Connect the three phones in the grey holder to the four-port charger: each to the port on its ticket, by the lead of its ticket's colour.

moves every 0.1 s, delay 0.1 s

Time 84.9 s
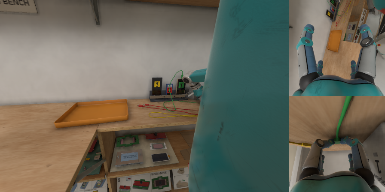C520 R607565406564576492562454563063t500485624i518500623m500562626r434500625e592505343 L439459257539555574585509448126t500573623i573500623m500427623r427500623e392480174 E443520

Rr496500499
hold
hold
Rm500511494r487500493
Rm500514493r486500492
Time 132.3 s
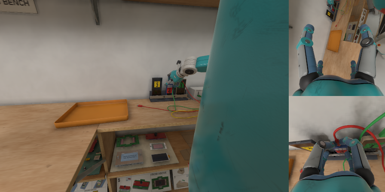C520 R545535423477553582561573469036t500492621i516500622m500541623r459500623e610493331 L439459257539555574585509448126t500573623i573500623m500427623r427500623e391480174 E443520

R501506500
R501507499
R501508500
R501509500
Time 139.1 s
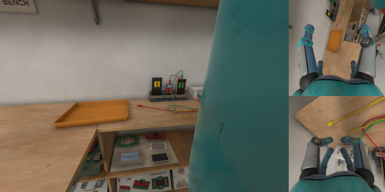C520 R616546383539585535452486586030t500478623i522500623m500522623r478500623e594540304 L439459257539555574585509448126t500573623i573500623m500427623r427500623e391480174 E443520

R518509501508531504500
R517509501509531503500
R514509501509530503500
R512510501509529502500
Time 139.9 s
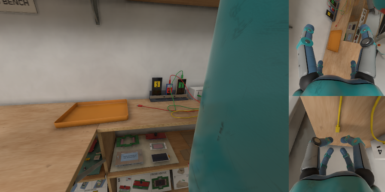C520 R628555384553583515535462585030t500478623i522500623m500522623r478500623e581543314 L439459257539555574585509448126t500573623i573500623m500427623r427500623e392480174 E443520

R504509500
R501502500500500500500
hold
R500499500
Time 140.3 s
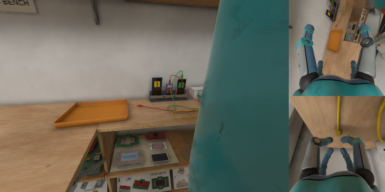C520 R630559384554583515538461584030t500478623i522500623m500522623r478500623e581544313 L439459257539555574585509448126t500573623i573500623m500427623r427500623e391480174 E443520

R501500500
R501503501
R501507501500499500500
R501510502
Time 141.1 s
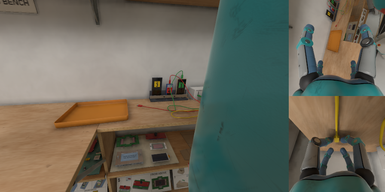C520 R630565385554583515537461584030t500478623i522500623m500522623r478500623e580544312 L439459257539555574585509448126t500573623i573500623m500427623r427500623e391480174 E443520

R500500500
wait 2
R500501500t500504500i495500500m500495500r505500500
R500502500
Rt500504500i495500500m500495500r505500500
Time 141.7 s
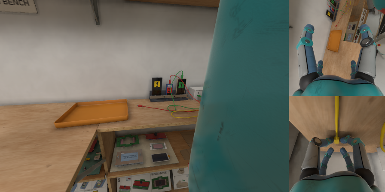C520 R630565385554583515537461584026t500481623i520500623m500520623r480500623e580545312 L439459257539555574585509448126t500573623i573500623m500427623r427500623e392480174 E443520

R501501500t500504501i495500500m500495500r505500500
R501501500t500499501i499500500m500495500r505500500
Rt500507496i487500493m500487493r513500493
Rt500515490i475500484m500477485r523500485
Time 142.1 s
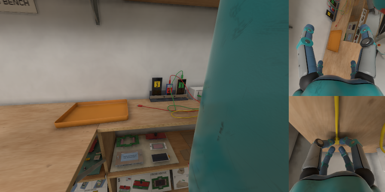C520 R630566385554583515537460584017t500484623i517500624m500515623r485500623e580545312 L439459257539555574585509448126t500573623i573500623m500427623r427500623e392480174 E443520

Rt500518489i472500481m500476482r524500482
Rt500511494i481500489m500490494r510500494
Rt500505497i488500494m500498499r501500499
Rt500506497m500505504r496500504
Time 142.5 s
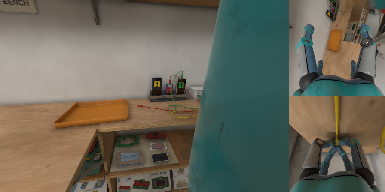C520 R630566385554583515537461584006t500486621i514500622m500506618r495500617e579545312 L439459257539555574585509448126t500573623i573500623m500427623r427500623e392480174 E443520

Rm500509502r491500503
Rm500509502r491500503
Rm500508501r492500501
Rm500510502r491500502
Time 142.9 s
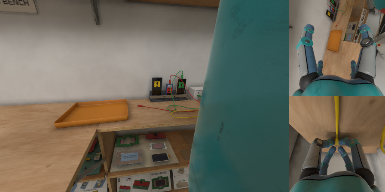C520 R630566385554583515537461584015t500485621i514500622m500514621r487500621e579545312 L439459257539555574585509448126t500573623i573500623m500427623r427500623e391480174 E443520

Rm500510502r491500502
Rm500510502r490500502
Rm500510501r490500501
hold
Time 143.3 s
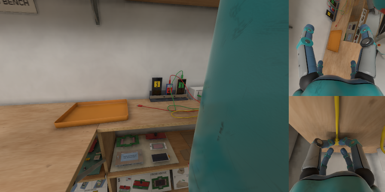C520 R630566385554583515537461584026t500485622i514500622m500525623r477500623e579545312 L439459257539555574585509448126t500573623i573500623m500427623r427500623e391480174 E443520

hold
hold
hold
Rm500511500r490500500
hold
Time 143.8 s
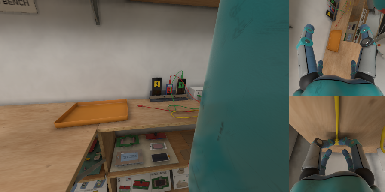C520 R630566385554583515537461584032t500485622i514500622m500530623r471500623e579545312 L439459257539555574585509448126t500573623i573500623m500427623r427500623e391480174 E443520

Rr490500500
Rr493500500
hold
hold
hold
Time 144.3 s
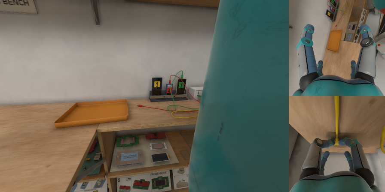C520 R630566385554583515537461584042t500485622i514500622m500541623r459500623e579545312 L439459257539555574585509448126t500573623i573500623m500427623r427500623e391480174 E443520

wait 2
Rt500496502i502500501m500492500r509500500
Rm500488500r512500500
Rm500488500r512500500
Rm500488500r513500500
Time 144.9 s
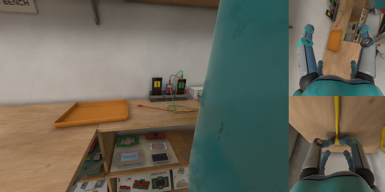C520 R630566385554583516537460584036t500484622i517500623m500533623r466500623e580545312 L439459257539555574585509448126t500573623i573500623m500427623r427500623e392480174 E443520

Rm500488500r513500500
Rt500504499i492500497m500494498r506500498
Rt500511494i481500490m500486493r514500492
Rt500513493i479500488m500485491r514500491
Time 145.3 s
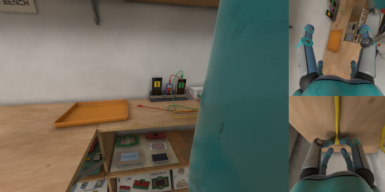C520 R630566385554583515537460584024t500485622i516500623m500522622r478500623e580545312 L439459257539555574585509448126t500573623i573500623m500427623r427500623e392480174 E443520

Rt500508496i486500493m500494497r506500497
Rt500503499i494500497m500507503r493500503
Rt500500501i498500499m500514506r486500506
Ri497500499
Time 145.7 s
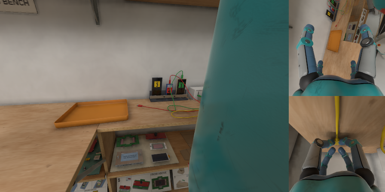C520 R630566385554583515537461584018t500485622i515500623m500516619r484500619e579545312 L439459257539555574585509448126t500573623i573500623m500427623r427500623e392480174 E443520

Rt500501500m500507502
Rt500501499
hold
Rt500506497i488500494m500493497r507500497
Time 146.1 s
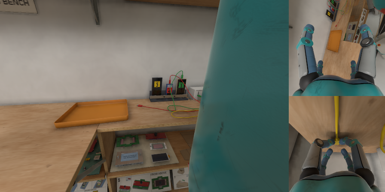C520 R630566385554583515537460584027t500485622i516500623m500525622r475500622e579545312 L439459257539555574585509448126t500573623i573500623m500427623r427500623e392480174 E443520

R501501499t500514493i478500487m500481492r519500492
Rt500519488i471500480m500475486r525500486
R501501500t500520487i470500478m500478487r522500487
Rt500518488i471500479m500490494r510500494
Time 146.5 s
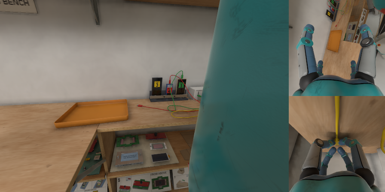C520 R630566385554583515537461584007t500487621i514500622m500508614r493500614e579545312 L439459257539555574585509448126t500573623i573500623m500427623r427500623e392480174 E443520

R500501500t500518488i470500478m500494498
Rt500519487i469500476m500493497r507500497
Rm500492496
Rm500492495
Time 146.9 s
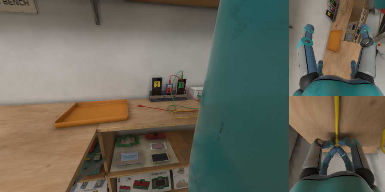C520 R630566385554583516537460584006t500487621i514500622m500506614r494500614e579545312 L439459257539555574585509448126t500573623i573500623m500427623r427500623e392480174 E443520

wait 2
Rm500512506r489500506
Rt500519488m500513507r487500507
Rm500513506
Rm500513505r487500505
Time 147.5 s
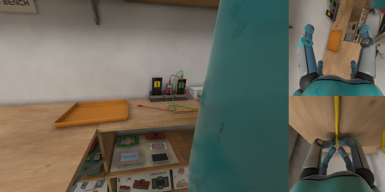C520 R630566385554583516537460584014t500487621i514500622m500515619r486500619e579545312 L439459257539555574585509448126t500573623i573500623m500427623r427500623e392480174 E443520

Rm500512503r488500503
Rm500512502r488500502
Rm500511501r489500501
Rm500510501r489500501
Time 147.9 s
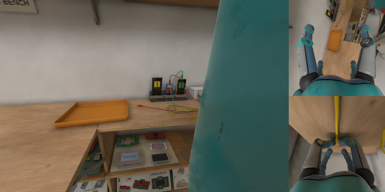C520 R630566385554583516537460584027t500487621i514500622m500528623r473500623e579545312 L439459257539555574585509448126t500573623i573500623m500427623r427500623e392480174 E443520

hold
hold
hold
hold
Rt500512494i479500488m500505500r495500500
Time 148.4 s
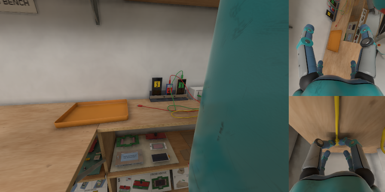C520 R630566385554583516537460584035t500487621i514500622m500536624r464500623e579545312 L439459257539555574585509448126t500573623i573500623m500427623r427500623e392480174 E443520

R500499499
R497489499t500512493
R493479498499498500500i479500487m500502499
R489476497497490499500
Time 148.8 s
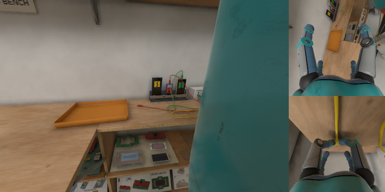C520 R629563384553583515537461584040t500487621i514500622m500540624r460500623e579545312 L439459257539555574585509448126t500573623i573500623m500427623r427500623e391480174 E443520

R487479496493481498500t500510495i484500491
R485481496490474497500
R483481496489471496500
R481482496490470496500
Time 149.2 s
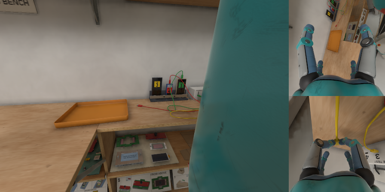C520 R623554383551583522507470595041t500487621i515500623m500541623r459500623e583544309 L439459257539555574585509448126t500573623i573500623m500427623r427500623e391480174 E443520

R480482496490470495500
R478483496490470494500
R476483497491470494500
R474482497491470493500
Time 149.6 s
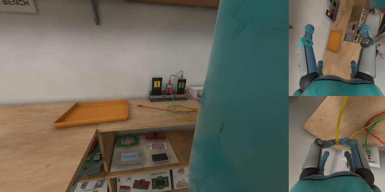C520 R613547381545583532461486591041t500487621i515500623m500541623r459500623e591542304 L439459257539555574585509448126t500573623i573500623m500427623r427500623e391480174 E443520

R473482497492470492500
R471483498492470491500
R470483499492470491500
R469483501493471490500
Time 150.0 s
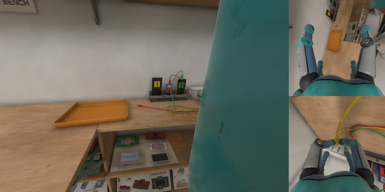C520 R600540380539582541423505564041t500487621i515500623m500541623r459500623e598538302 L439459257539555574585509448126t500573623i573500623m500427623r427500623e391480174 E443520

R469484502494471489500
R468484503494471489500e516480510
R467483504495471488500e525467513
R466484506496471487500e531454517
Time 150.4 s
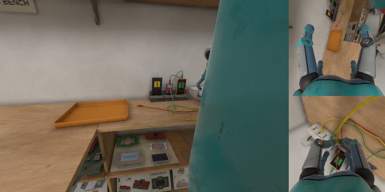C520 R586533381533580550406524523041t500487621i515500623m500541623r459500623e604531305 L439459257539555574585509448126t500573623i573500623m500427623r427500623e391480174 E443520

R466485507496471487500e528446521
R465486508496471486500e517449525
R465486509496472486500
R466487511497472485500
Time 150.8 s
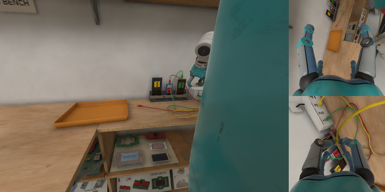C520 R571527385526577558413545480041t500487621i515500623m500541623r459500623e615509315 L439459257539555574585509448126t500573623i573500623m500427623r427500623e391480174 E443520

R466487513498472484500
R467488514499472484500
R467489515499473483500
R468490516500473482500
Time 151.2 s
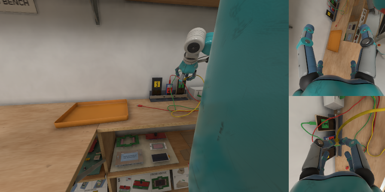C520 R555522391518573566443562447041t500487621i515500623m500541623r459500623e613496327 L439459257539555574585509448126t500573623i573500623m500427623r427500623e391480174 E443520

R470490517501474482500
R471491517501474482500e485479519
R472492517501474481500e483480518
R474493518502475480500
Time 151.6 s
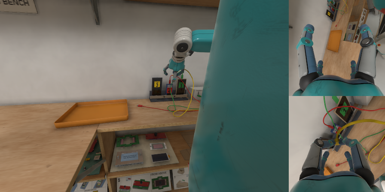C520 R542519398511568572487573433041t500487621i515500623m500541623r459500623e606484337 L439459257539555574585509448126t500573623i573500623m500427623r427500623e391480174 E443520

R475494518503475480500
R477495518504475480500
R480497518504476479500
R483498518504477479500
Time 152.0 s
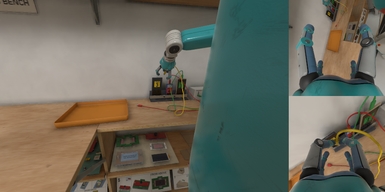C520 R531517407503562578536572441041t500487621i515500623m500541623r459500623e599473343 L439459257539555574585509448126t500573623i573500623m500427623r427500623e392480174 E443520

R485499517505479480500
R487500516505483483500
R489501516503488488500
R491503516501494494500
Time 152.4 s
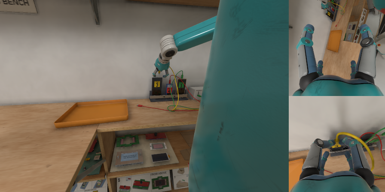C520 R524517415497557582569560461041t500487621i515500623m500541623r459500623e591462347 L439459257539555574585509448126t500573623i573500623m500427623r427500623e391480174 E443520

R494504516
R498502510
hold
hold
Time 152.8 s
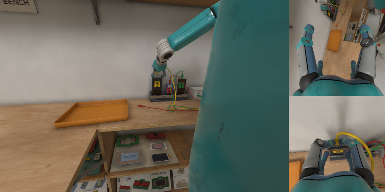C520 R522518420497557582573558463041t500487621i515500623m500541623r459500623e581451349 L439459257539555574585509448126t500573623i573500623m500427623r427500623e392480174 E443520

hold
hold
hold
R502501499500499500500
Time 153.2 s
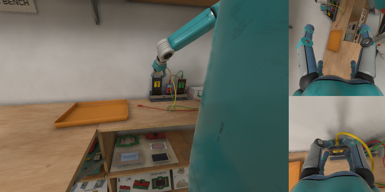C520 R522518420496557582572558463041t500487621i515500623m500541623r459500623e581451349 L439459257539555574585509448126t500573623i573500623m500427623r427500623e392480174 E443520

R503504498499498500500
R503505498
R502504498
R501504499500499500500
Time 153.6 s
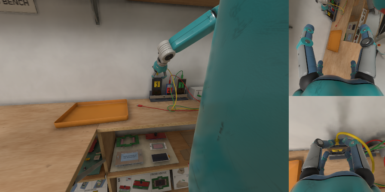C520 R523520420495558582573558464041t500487621i515500623m500541623r459500623e582453349 L439459257539555574585509448126t500573623i573500623m500427623r427500623e391480174 E443520

R500504499
R500503500
R500502500
R501502499
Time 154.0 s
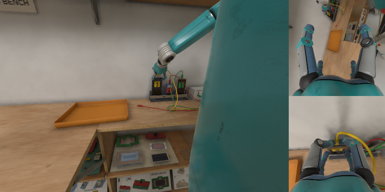C520 R523522420494558582573558464041t500487621i515500623m500541623r459500623e580451349 L439459257539555574585509448126t500573623i573500623m500427623r427500623e392480174 E443520

R501503499
R501505500
R501507500
R501509500
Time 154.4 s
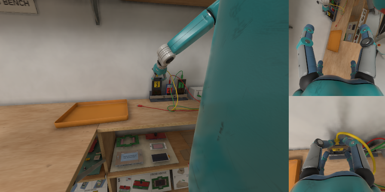C520 R523523420494557582573558465041t500487621i515500622m500541623r459500623e577449350 L439459257539555574585509448126t500573623i573500623m500427623r427500623e391480174 E443520

R501509501
hold
R502503500
hold
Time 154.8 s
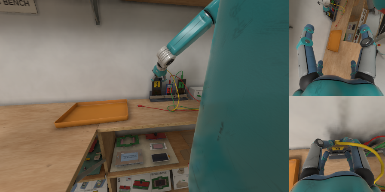C520 R523525420494557582573558465040t500487621i516500622m500541623r459500623e574448350 L439459257539555574585509448126t500573623i573500623m500427623r427500623e391480174 E443520

hold
hold
R501497500
R500492499500500500500
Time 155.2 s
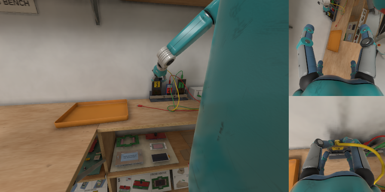C520 R523525419494557582573558465040t500487621i515500622m500541623r459500623e575448350 L439459257539555574585509448126t500573623i573500623m500427623r427500623e391480174 E443520

R501489497
R501486495
R501486494
R502487495
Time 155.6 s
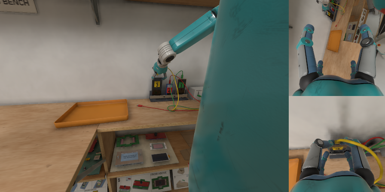C520 R523521418494557582573558465040t500487621i515500622m500541623r459500623e582453349 L439459257539555574585509448126t500573623i573500623m500427623r427500623e391480174 E443520

R502492497
hold
hold
hold
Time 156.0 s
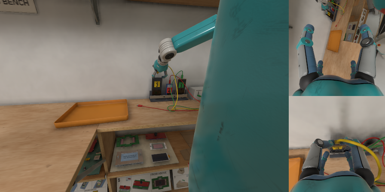C520 R523519417494557582573558465040t500487621i515500622m500541623r459500623e588459348 L439459257539555574585509448126t500573623i573500623m500427623r427500623e392480174 E443520

hold
hold
hold
hold
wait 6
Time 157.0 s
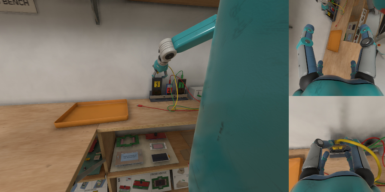C520 R523519417494557582573558465040t500487621i515500622m500541623r459500623e588459348 L439459257539555574585509448126t500573623i573500623m500427623r427500623e392480174 E443520

hold
hold
hold
hold
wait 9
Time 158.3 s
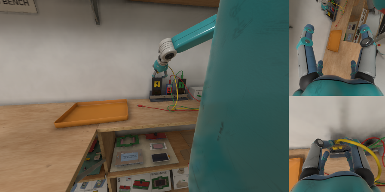C520 R523519417494557582573558465040t500487621i515500622m500541623r459500623e588459348 L439459257539555574585509448126t500573623i573500623m500427623r427500623e392480174 E443520

hold
hold
hold
hold
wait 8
